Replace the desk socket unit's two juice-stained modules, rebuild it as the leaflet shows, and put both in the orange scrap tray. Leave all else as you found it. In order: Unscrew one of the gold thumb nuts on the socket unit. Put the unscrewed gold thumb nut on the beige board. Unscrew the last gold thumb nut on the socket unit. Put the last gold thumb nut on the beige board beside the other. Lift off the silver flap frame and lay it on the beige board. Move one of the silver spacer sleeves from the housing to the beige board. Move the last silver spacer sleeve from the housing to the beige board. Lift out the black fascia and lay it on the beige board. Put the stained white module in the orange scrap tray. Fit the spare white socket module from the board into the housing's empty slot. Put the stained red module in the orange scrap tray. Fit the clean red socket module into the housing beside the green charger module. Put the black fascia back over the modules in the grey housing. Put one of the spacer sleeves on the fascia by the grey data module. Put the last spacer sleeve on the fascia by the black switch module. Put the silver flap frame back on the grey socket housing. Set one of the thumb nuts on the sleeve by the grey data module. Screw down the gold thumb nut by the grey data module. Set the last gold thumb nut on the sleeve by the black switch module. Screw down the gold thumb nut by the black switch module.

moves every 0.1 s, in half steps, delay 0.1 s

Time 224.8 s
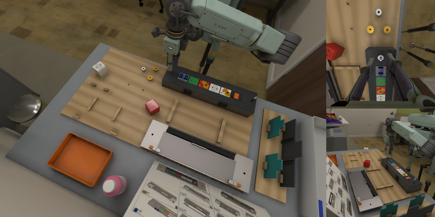C565 R513625361500600500539500592029e599590350

hold
hold
R500508500
R500518500
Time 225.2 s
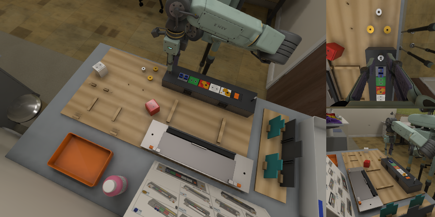C565 R513625361500600500539500592029e599590350

R500530500
R498536501
R500534500
R500524500
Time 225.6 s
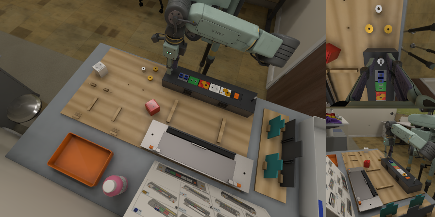C565 R513632361500600500539500592029e599593349

R500512500
hold
hold
R500500500500500500483
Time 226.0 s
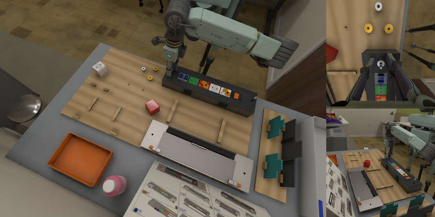C565 R513634361500600500539500592029e600594349

hold
hold
hold
hold
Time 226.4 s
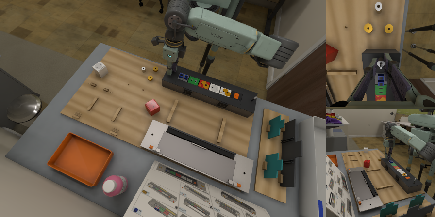C565 R513634361500600500539500592016e600594349

hold
R500498500500500500496
hold
R500500500
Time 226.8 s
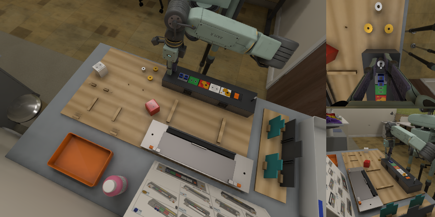C565 R513634361500600500539500592015e600594349

hold
hold
hold
hold
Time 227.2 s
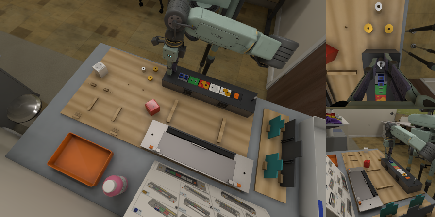C565 R513634361500600500539500592015e600594349

R500490500
R500480500
R500468500
R500462500
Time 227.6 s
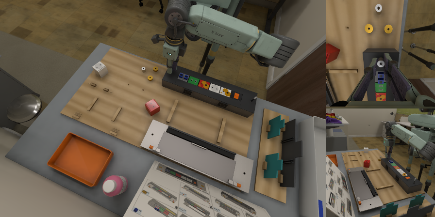C565 R513631361500600500539500592015e599593349

R500458500
R496456500
R474460499
R449466500
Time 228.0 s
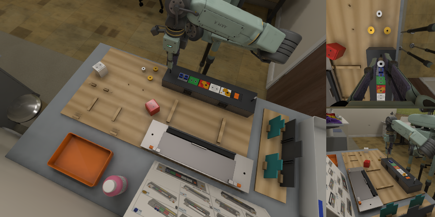C565 R512622361500600500539500592015e598589350

R425482501
R415504500
R416536500
R423560499e431514460
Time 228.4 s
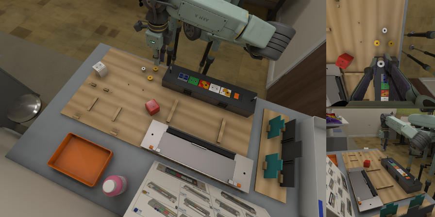C565 R496620361501600500539499592015e584581345

R427574500e428540452
R428578502e429538459
R428576502
R436568501
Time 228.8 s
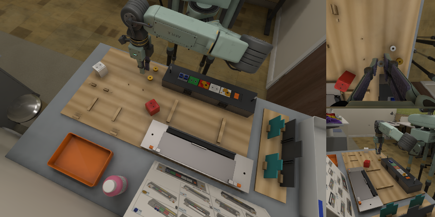C565 R481635361501600500539499592015e568585337

R453554501
R472540500
R487526501
R498518501
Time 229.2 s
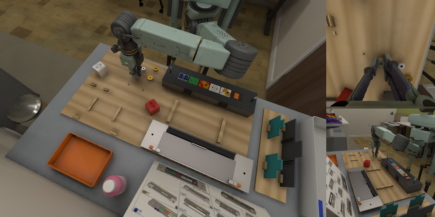C565 R472646361501600500539500592015e558589333

hold
hold
R500500500
hold
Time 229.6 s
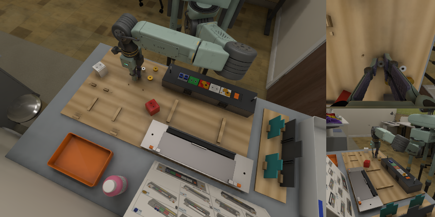C565 R472647361500600500539500592015e558589333

R500502500500500500514
hold
R500500500
hold
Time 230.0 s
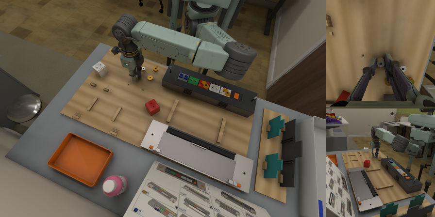C565 R472647361500600500539500592024e558589333

hold
hold
hold
hold
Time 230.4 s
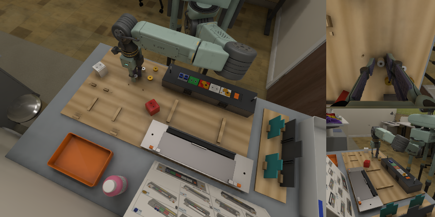C565 R472647361500600500539500592029e558589333

R500484500
R504466499500500500540
R524454495500500500540
R545450489500500500540
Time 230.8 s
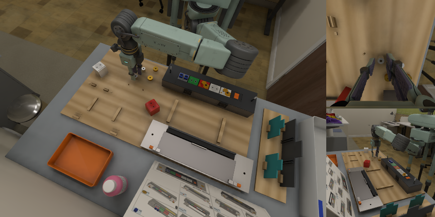C565 R473643361500600500539500592030e558588333

R567446485500500500540
R581440482500500500540
R587438482500500500540
R589440481502498499540
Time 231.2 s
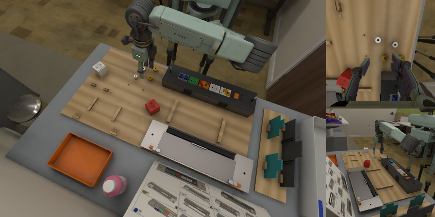C565 R487631358499600499539501592061e572586337

R593456480501500497540
R601472479501500497539
R605490477e599514559
R609502476e609500583
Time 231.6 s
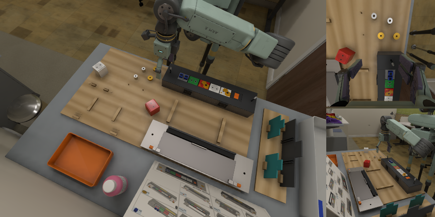C565 R507622353499600500539500592097e591589344

R607510478499500498500e601500592
R607516478e595500603
R605520477e583496612
R605520477e571496612
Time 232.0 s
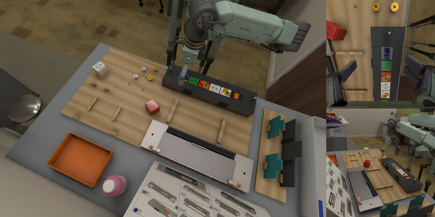C565 R530625349499600500539501592113e613591363

R605522477e561510603
R599524479e548514593
R575526482e530504574
R551528489e516504547
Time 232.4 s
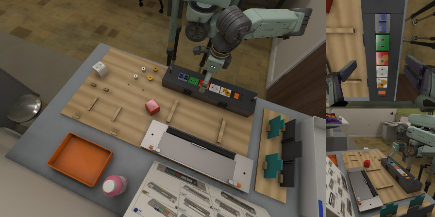C565 R551630344499600500539500592114e626593385

R526524494
R507520497
R499510498
R500504500
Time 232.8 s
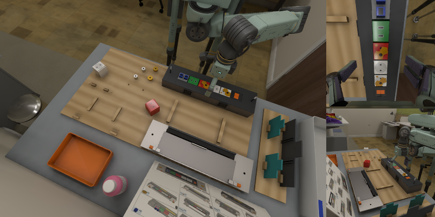C565 R555634343500600500539500592114e629594392

R500502500
hold
hold
hold
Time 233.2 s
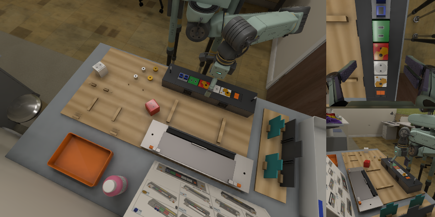C565 R555635343500600500539500592114e629595392

R500504500
R500510500
R500518500
R501522502
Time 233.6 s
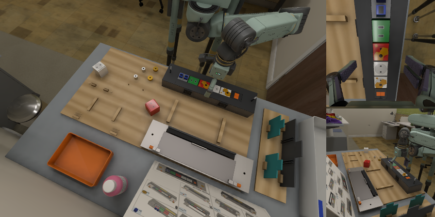C565 R555636343500600500539500592113e629595392

R501520502
R500516500
hold
hold
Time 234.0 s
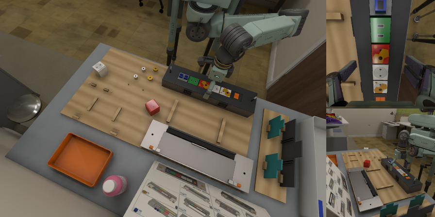C565 R556640343500600500539500592113e630597392

hold
R500500500500500500488
hold
hold
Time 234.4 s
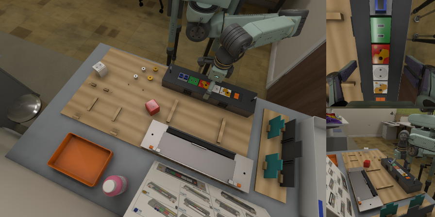C565 R556640343500600500539500592108e630597392

hold
hold
hold
hold
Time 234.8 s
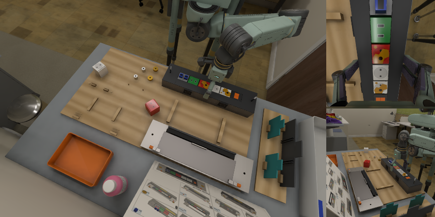C565 R556640343500600500539500592104e630597392

hold
R500496500
R500490500
R500480500
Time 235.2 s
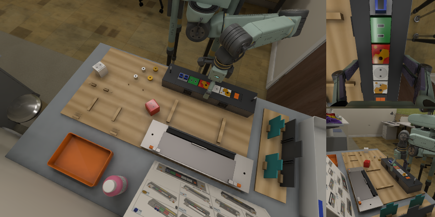C565 R556640343500600500539500592104e630597392

R500468500
R500458500
R500460500
R500460500
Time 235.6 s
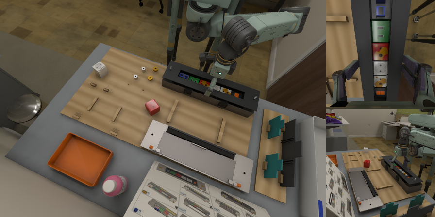C565 R556634343500600500539500592103e629595392

R499460498
R499464481
R500468460
R499478436e479480463
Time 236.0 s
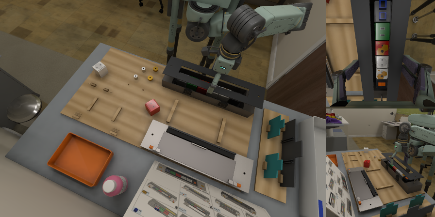C565 R555626341500600500539500592103e627591391

R500490421
R500512415
R499532413
R500542416
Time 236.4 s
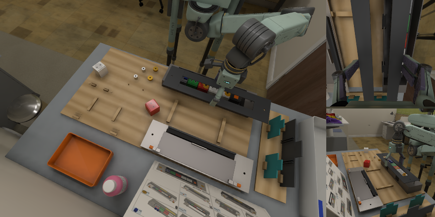C565 R555625324500600501539500592103e623589381

R499546419
R500556427
R499564441
R500566460
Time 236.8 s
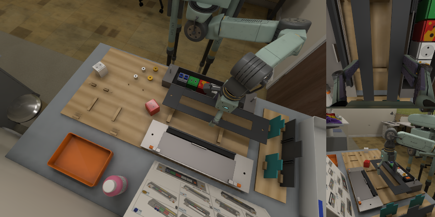C565 R555636308500600501539499592103e619593371

R500560477
R498546490
R500530496
R499518498
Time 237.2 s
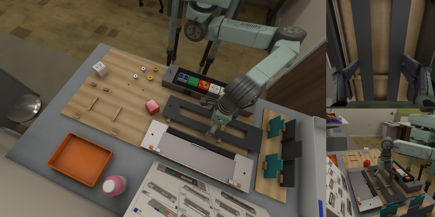C565 R555648304500600500539500592103e619600367

R500514500
hold
hold
R500500500
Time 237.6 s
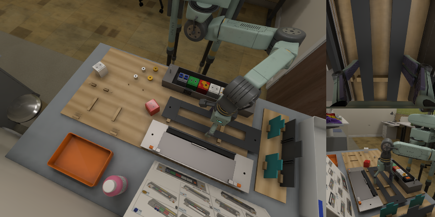C565 R555649304500600500539500592104e619601367

hold
hold
hold
R500500500500500500510
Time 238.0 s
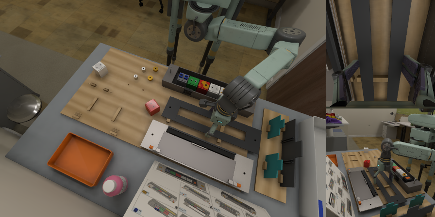C565 R555649303500600500539500592103e619601367

hold
hold
hold
hold
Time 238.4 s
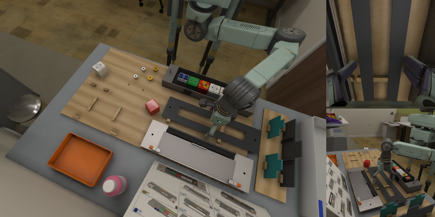C565 R555649303500600500539500592114e619601367

hold
hold
hold
R501490502
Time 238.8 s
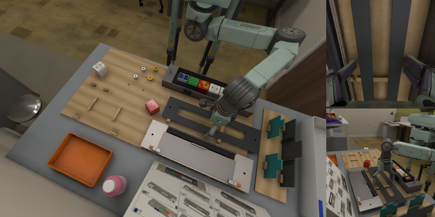C565 R555649303500600500539500592114e619601367

R501478504500500500460
R503456507502500506460
R507440512504500511460
R514432525508500514460
